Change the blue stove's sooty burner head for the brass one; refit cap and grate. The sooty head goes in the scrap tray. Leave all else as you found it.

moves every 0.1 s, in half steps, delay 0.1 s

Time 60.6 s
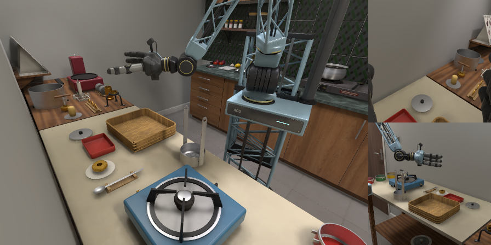C528 R430543452401507511511496599152t500408676i530590678m500590678r470590678e563444428

hold
R505502489501498496500t500503500i500497500m500497500r500497500
R512508470501496490500t500507500i500493500m500493500r500493500
R520514445501492482500t500510500i500490500m500490500r500490500
R525520424501488473500t500510499i500490499m500490499r500490499
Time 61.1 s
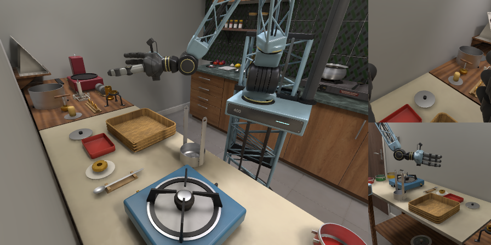C528 R431545448401512509509495600149t500413677i530585679m500585679r470585679e565443430

R531522411502486469500t500509499i500490499m500490499r500490499
R534526406502484468500t500508500i500490500m500490500r500490500
R537528402502482468500t500507500i500489500m500489500r500489500
R537526404502480468500t500507500i500489500m500489500r500489500e530488535
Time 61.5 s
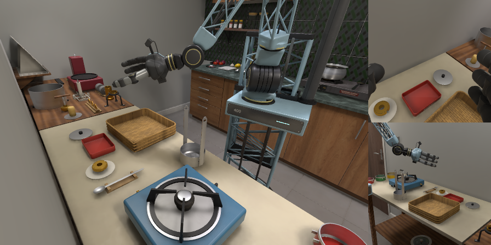C528 R438551428405533499497493600125t500423676i530572678m500572678r470572678e575438440

R538526407504478468500t500507500i500489500m500489500r500489500
R539528405506476468500t500507499i500489500m500489500r500489500
R538528407505476470500t500508499i500488500m500488500r500488500
R540528407505474472500t500509499i500488500m500488500r500488500
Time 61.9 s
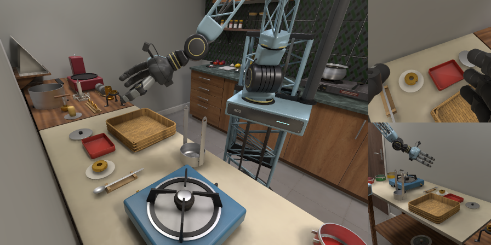C528 R447557407416553487480492598104t500431676i530558678m500558678r470558678e580437444

R544530408505472472500t500509500i500488500m500488500r500488500
R543530412506472475500t500510500i500488500m500488500r500488500
R542530416508472477500t500511500i500488500m500488500r500488500
R541528418507472479500t500511500i500488500m500488500r500488500
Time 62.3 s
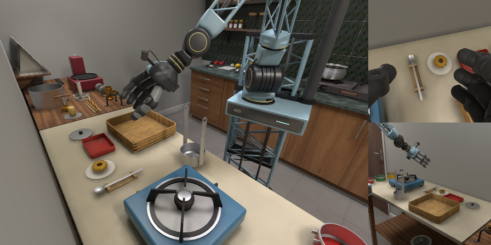C528 R455563390429566476462493592083t500440676i530546678m500546678r470546678e581437441

R542528422507470481500t500510500i500488500m500488500r500489500
R543528426509468482500t500511500i500488500m500488500r500488500
R543528426508466484500t500511500i500489500m500489500r500488500e468504498
R545528427508466485500t500512500i500495500m500495500r500495500e467506492
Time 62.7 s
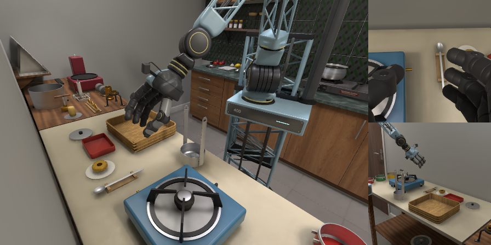C528 R466570371447578466440494580053t500453676i530530678m500530678r470530678e576438439

R545526429507466487500t500512500i500495500m500495500r500495500e468508490
R543526435507466487500t500512500i500496500m500496500r500497500
R545528437507464489500t500512500i500497500m500497500
R544528439506464491500t500502500
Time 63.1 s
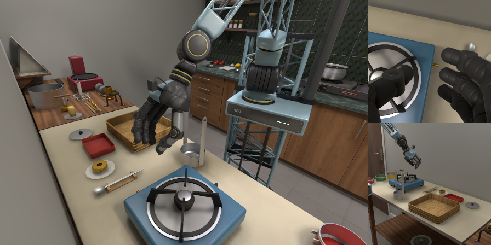C528 R476577356464584461422496563034t500467676i530523678m500523678r470524678e570440436

R543528445506464493500t500508498i500495499m500495499r500494499
R543526445506464493500t500502500i500499500m500499500r500499500
R542526447505462495500t500504500
R542526447505462495500t500501500i500501500m500501500r500501500
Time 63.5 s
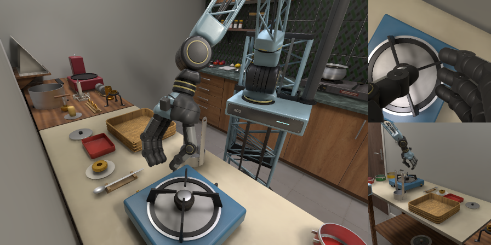C528 R485582345477588458410497543025t500472675i530521678m500521678r470520678e564443431

R542528449503464495500t500508498i500497499m500497499r500497499
R539526450503466495500t500501500i500501500m500501500r500501500
R536522457503472495500t500502500i500499500m500499500r500499500
R526514470503478497500t500499502i500502501m500502501r500502501
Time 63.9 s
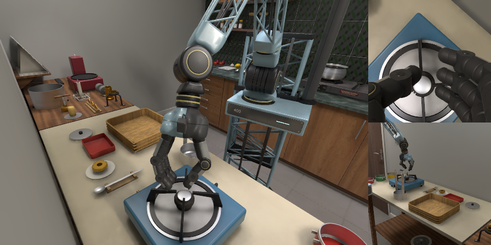C528 R495588333493590457401499514021t500476675i530520677m500520677r470521677e559446426

R515508481502486499500t500499501
R506504493
Ri500501500m500501500r500501500
hold
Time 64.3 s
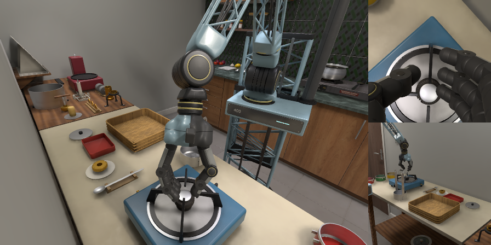C528 R499590329497591458400500506023t500475676i530522678m500522678r470522678e557448422

hold
R500508494504502501500t500503500i500496500m500496500r500496500
R499516487512502503500i500499500m500499500r500499500
R499528479519504505500t500510496i500495498m500495498r500495498
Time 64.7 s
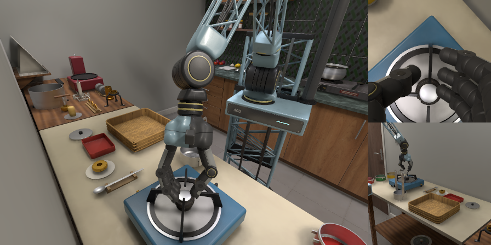C528 R498590329497591459400500507023t500475676i530522678m500522678r470522678e557449421

R500536477523506506500t500502500i500498500m500498500r500498500e521528435
R499544481519506507500t500503499i500498500m500498500r500498500e511530439
R495546488515504506500t500507498i500496499m500496499r500496499e507530448
R500540494t500500501i500499500m500499500r500499500e501524463
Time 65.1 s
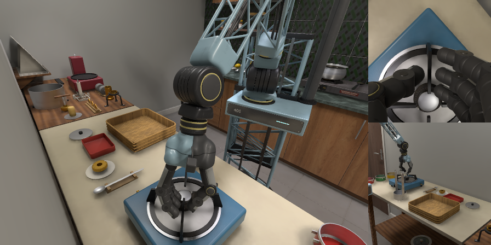C528 R498599325492596473401494510014t500481675i530518678m500518678r470518678e560454409

R501530496t500502502i500496501m500496501r500496501
R500514502t500500502r500497501
Rt500503501i500496500m500496500r500496500
Rt500505500i500494500m500494500r500494500
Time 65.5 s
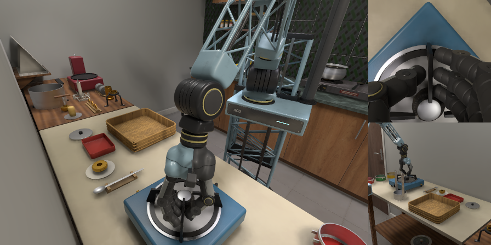C528 R498605325491597475401493510008t500483676i530515678m500515678r470514678e560458404

Rt500505500i500494500m500494500
Rt500505500i500495500m500500499r500501500
Rt500506497i500497498m500496498r500497498
Rt500515492i500493496m500492496r500492496
Rt500523487i500487493m500486494r500486494
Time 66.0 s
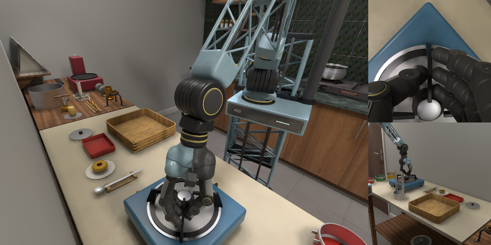C528 R498605325491596475401493510002t500487676i530511679m500512678r470512678e560458404

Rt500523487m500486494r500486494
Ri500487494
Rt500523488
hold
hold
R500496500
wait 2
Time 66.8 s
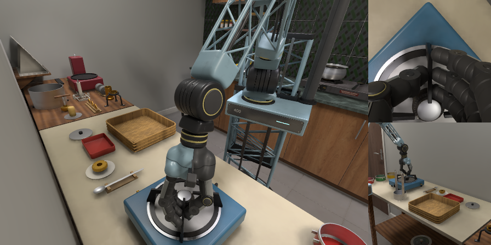C528 R498605324491596475401493510000t500488675i530510678m500511678r470511678e560458404

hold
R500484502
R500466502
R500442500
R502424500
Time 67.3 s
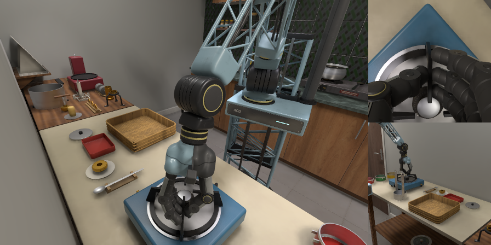C528 R498602325491596475401493510000t500488675i530510677m500511678r470511678e561456406

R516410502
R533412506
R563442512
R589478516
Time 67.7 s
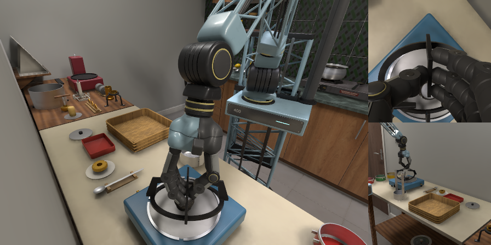C528 R501584325491596474401493510000t500488675i530510677m500511678r470512678e568449414

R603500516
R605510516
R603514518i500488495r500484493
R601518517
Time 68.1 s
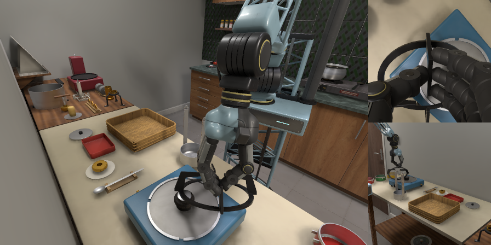C528 R522583329491596475401493510000t500488675i530510677m500511678r470512678e578444422

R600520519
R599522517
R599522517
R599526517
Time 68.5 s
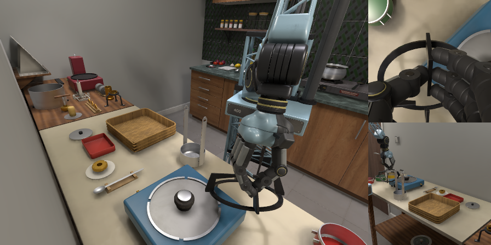C528 R543588332490596475401493510000t500488675i530510677m500511678r470512678e586442426

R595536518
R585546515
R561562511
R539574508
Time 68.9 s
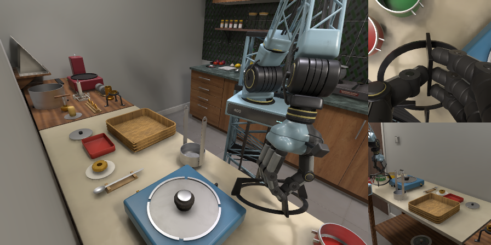C528 R563596336491596475401493510000t500488675i530510677m500511678r470512678e594442426

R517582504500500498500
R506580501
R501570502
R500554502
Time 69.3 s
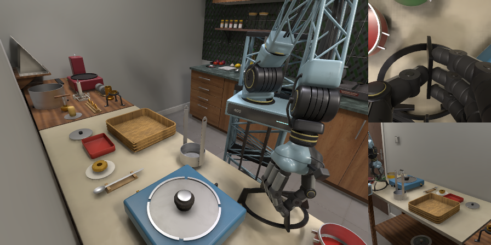C528 R568612337491596475401493510000t500488675i530511678m500511678r470511678e594448413

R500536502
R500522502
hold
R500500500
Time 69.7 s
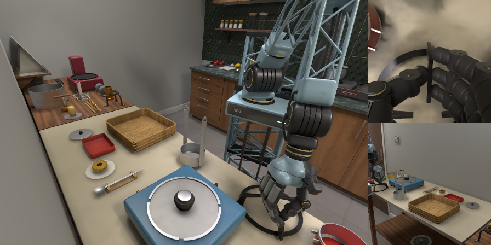C528 R568621337491597476401493510000t500488675i530512678m500511678r470510677e592452405

hold
hold
R500500500t500517492i500489495m500490496r500490496
R500498500t500506498i500496499m500497499r500497499
Rt500499500i500501500m500501500r500501500
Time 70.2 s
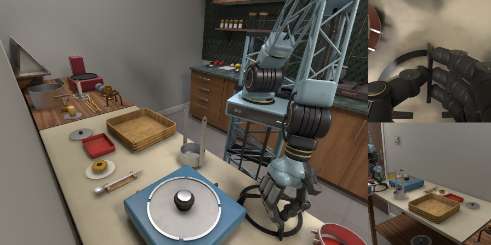C528 R568622337491597476401493510000t500488675i530512678m500511678r470510677e591453405

hold
Ri500501500m500501500
Rt500500499r500500499
R500498502t500498499i500503499m500503499r500503499
R500494502t500493500i500507500m500506500r500507500
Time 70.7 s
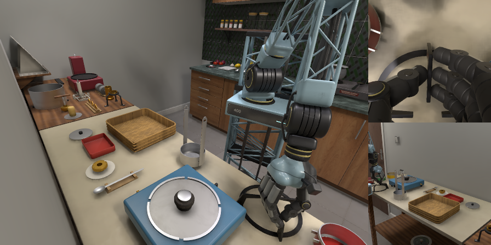C528 R568622337491596475401494510004t500486676i530513679m500513678r470512678e591452405

R500478500t500490500i500507500m500507500r500509501
R500460500t500493500i500505500r500506501
R500450500t500497500
R500452502
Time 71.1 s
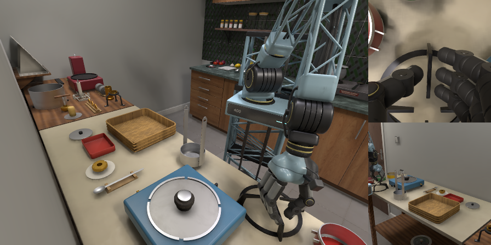C528 R568618337491596475401494510017t500479675i530519679m500519678r470519678e592450409

R498470500
hold
hold
hold
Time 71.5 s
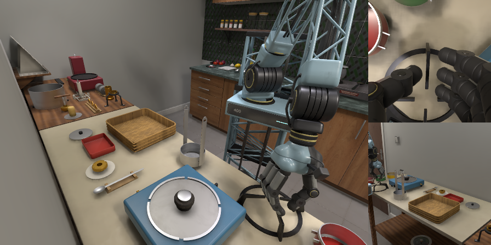C528 R568610337491596475401494510020t500477675i530520678m500520678r470520678e594447415

hold
hold
R500502500
hold
hold
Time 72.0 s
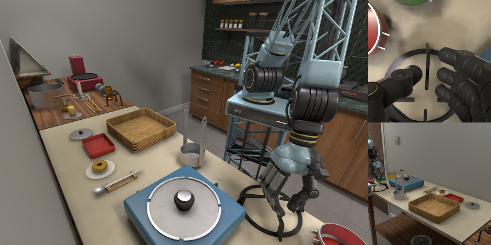C528 R568611337491596475401494510020t500477675i530520678m500520678r470520678e594447414

hold
Rt500497502i500506502m500504501r500506502
R500500500t500480507i500521505m500520506r500522505
Rt500460507i500570499m500545506r500570499
Rt500442501i500582488m500554501r500582488
Rt500449496i500569480m500551494r500569480
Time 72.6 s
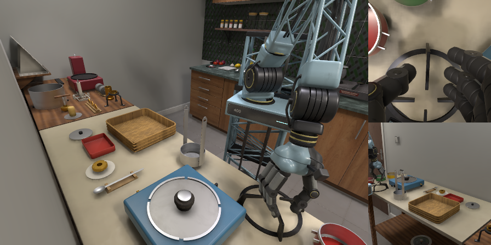C528 R568611337491596475401494510055t500461681i530545684m500540684r470546684e594447414

Rt500466494i500536483m500531493r500536483
Rt500482494i500517489r500517489
Rt500489496i500512492r500512491
Rt500494497i500510492r500510492
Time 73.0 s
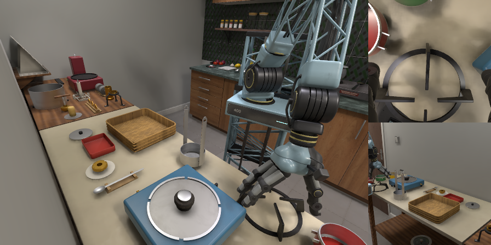C528 R568611337491596475401494510152t500413678i530614665m500589679r470614665e594447414

R489496501t500500499i500507494m500497500
R475488502498504501500t500506500m500493500
R452480502496508501500t500509500m500490500
R433472506496512501500t500511500m500490500
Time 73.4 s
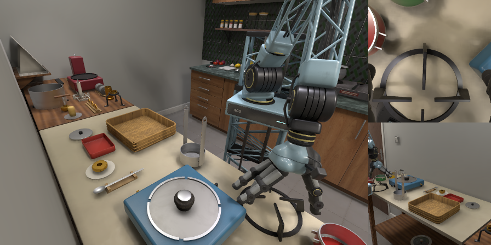C528 R567610337491596475401493511152t500409676i530621661m500588678r470624658e593447415

R416470506496514501500t500510499m500490499
R408470506494514500500t500508499m500490499
R403472506494514500500t500507500m500489500
R402476506494516500500t500506500m500489500
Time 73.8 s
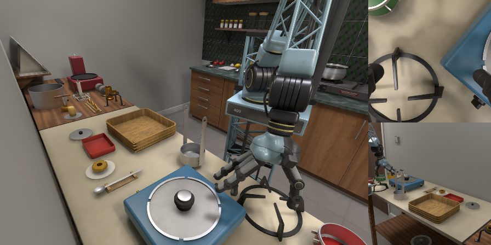C528 R549604338488595472402494521127t500423676i530620661m500573678r470624657e587445419

R402480506495516503500t500507500m500489500
R402486506495516503500t500507499m500489500
R402490506493516502500t500508499m500495500
R399496507493516502500t500508499m500494500
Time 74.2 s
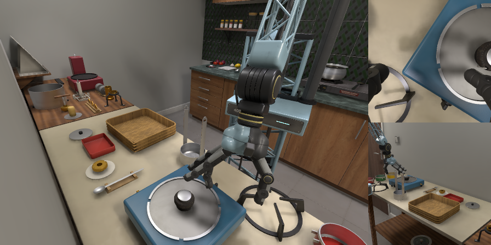C528 R528599339484594470405494532106t500430676i530620661m500560678r470624657e579445421

R402500506495514503500t500509500
R408504506496514501500t500509500m500496500
R425504504496512501500t500501500m500495500
R445502505495508503500t500508501i500502498m500481499r500496504
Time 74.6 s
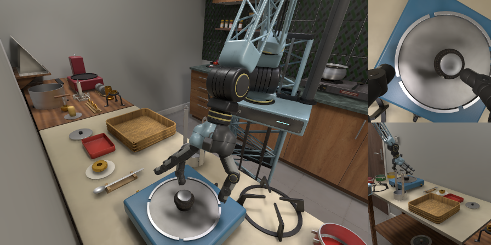C528 R507599340480593468410495542092t500439676i530620661m500554678r470624657e568447420

R469502500t500499500i500505496m500500501r500501500
Rt500503500m500504500
R498500501t500503499i500505496
Rt500503500i500504496
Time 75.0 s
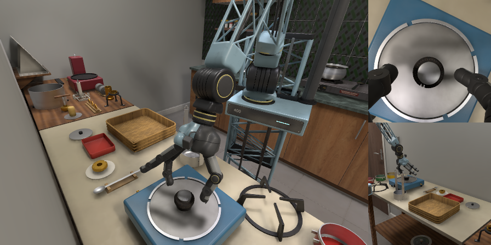C528 R499600340478592467411495546084t500442676i530621660m500549678r470624658e564448419

Ri500502498m500502500
Rr500502498
R500502500t500502500m500498500
R500514500t500505500m500495500
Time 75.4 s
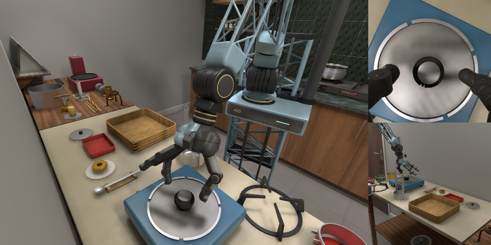C528 R499600340478592467411495546085t500445676i530624657m500553678r470623658e564448419

R500530500r500502498
R500542502500502500500t500505500m500495500
R500546502t500506500m500494500r500502498
R500538500t500508500m500492500
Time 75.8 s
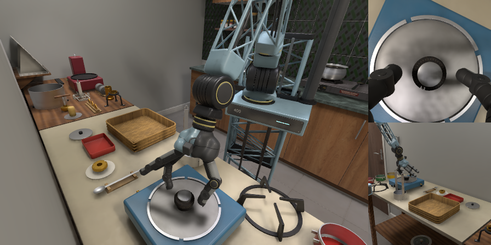C528 R499605340477592468411495546076t500449676i530624657m500548678r470622659e561450416

R500526502t500510500m500490500
R500512500t500512500m500489500
Rt500502500m500497500
R500500500t500506499i500496503m500491498r500501499
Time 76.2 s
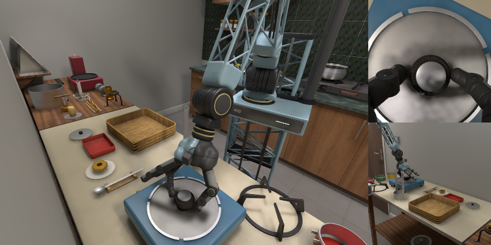C528 R499611340477592467412495546057t500458676i530624657m500539678r470622660e557453414

Rt500510498i500493506m500483496r500497503
Rt500514496i500493506m500477493r500493505
Ri500492506m500478494r500491507
R500496500t500516496i500492506m500476493r500492506
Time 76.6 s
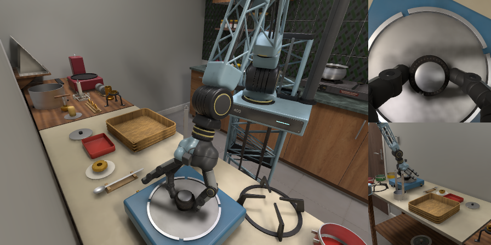C528 R499611340477592467412495547052t500461676i530620661m500536678r470620661e556453414

R500484500i500492506m500476494r500492505
R500468500i500492505r500492505
R500446500i500492505r500493504
R497430503500502500500i500492505r500492504
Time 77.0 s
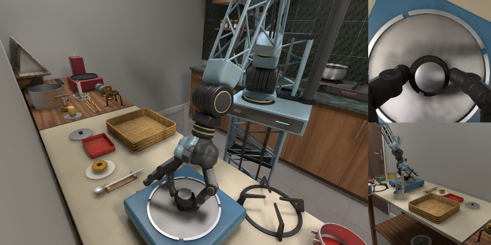C528 R499610340477592467412495546051t500461675i530611668m500535678r470609669e559451415

R478430523500504500500i500492504
R454442544500506500500r500494503
R431472561500508498500i500496502r500494503
R420498571500508498500i500496502
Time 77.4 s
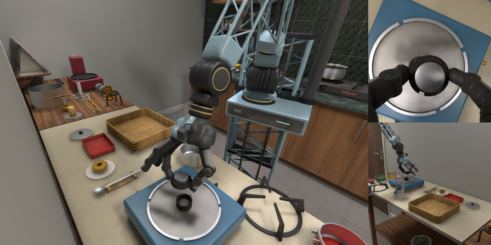C528 R494595345476592468413495549051t500461675i530599674m500535678r470600674e565446423

R417512574502508500500
R419512574500510500500
R420510573500510500500
R417512574500508502500
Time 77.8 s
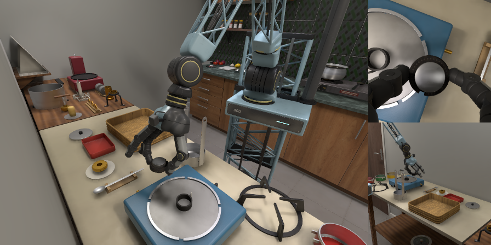C528 R479596358475592470415495553051t500461675i530596676m500535678r470596676e555446429

R419512574500508502500
R419512574500510500500
R420514571500508500500
R420516571502508500500
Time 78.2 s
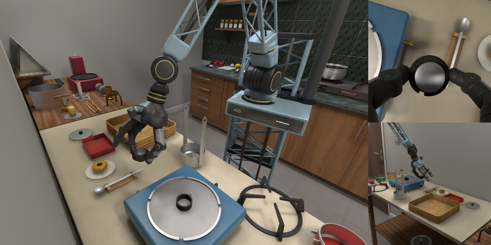C528 R459599376473592471420495559051t500461675i530596676m500535678r470595676e544448434

R422516573502508500500
R420516573500510502500
R419518574500510502500
R420520573500508500500
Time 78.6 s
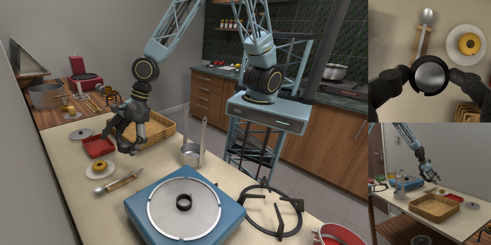C528 R442603391471592473423495564051t500461675i530596676m500535678r470595676e532452439

R422522571500508500500
R420522573500510502500
R422522573500510502500
R422522571500508502500
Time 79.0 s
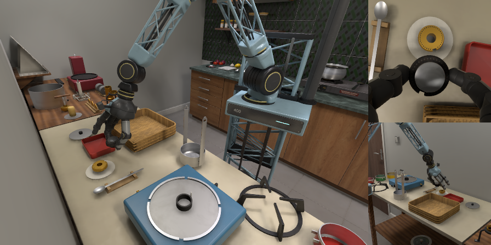C528 R425608406470592475428495569051t500461675i530596676m500535678r470595676e520458445

R420524571500508500500
R420524573500510500500
R425524570500510502500
R432520563501508502500
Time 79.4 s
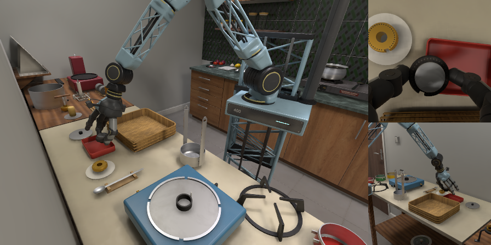C528 R407613421469592477432496573051t500461675i530596676m500535678r470595676e508466451

R449518547501506502500
R468516527
R486508513500502502500
R497500503
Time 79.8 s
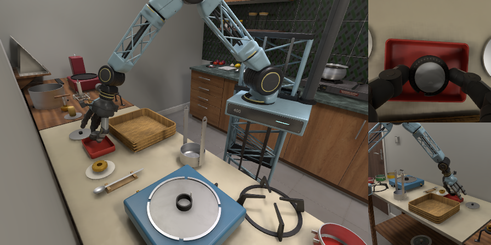C528 R396618432467592478435495576051t500461675i530596676m500535678r470595676e501473454

hold
hold
hold
hold
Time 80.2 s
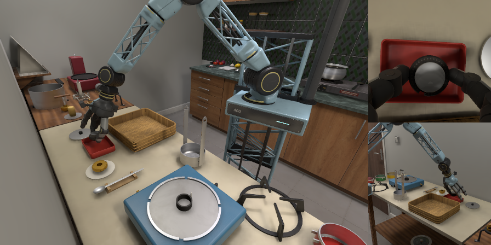C528 R395618432466592478436495576051t500461675i530596676m500535678r470595676e500473455

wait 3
R502514500
R502532500
R502546500
R502546500500500500500
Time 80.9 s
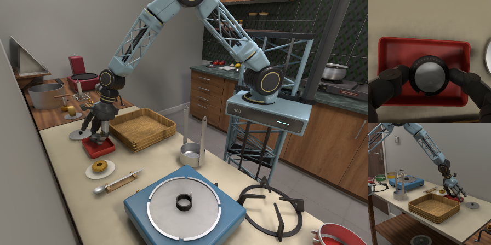C528 R395623432467592478436495576051t500461675i530596676m500535678r470595676e499475455

R502534499
R500520500t500512498i500499500m500482495
R500506500t500504500m500494499
R502504500t500499500i500501500m500500501
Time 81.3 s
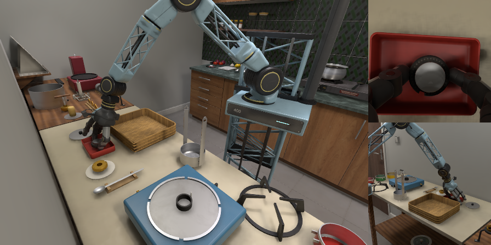C528 R395629432467592478436495576051t500461675i530595676m500536678r470595676e495479457

Ri500501500m500501500
Rt500499500
Rt500498500m500500499
Rt500496500m500502499
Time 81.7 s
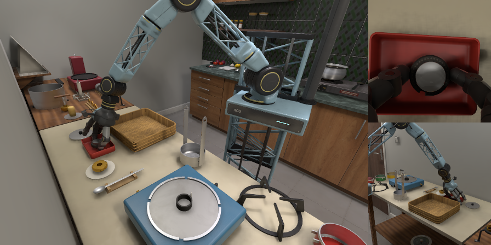C528 R395629432467592478436495577055t500461675i530596676m500538678r470595676e495479457

Ri500508496m500501499r500508496
R502492499502496500500t500493501m500504500
R502474499502494500500t500489501i500515491m500506501r500516491
R504448491500486500500i500515490m500508501r500516490
R509428482500478500500t500495500i500515490r500516489
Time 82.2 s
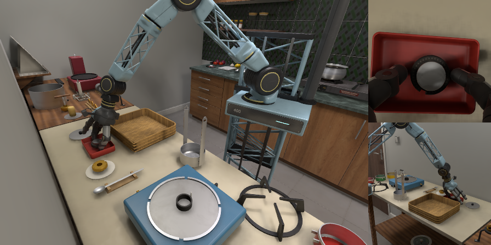C528 R396627432467592478434495575064t500455676i530604672m500542678r470604672e496477457

R517434467500470498500t500499500i500513490r500513490
R523456448500466498500i500509493r500509493
R528482439500464500500
R530498438500464500500i500505496r500502498
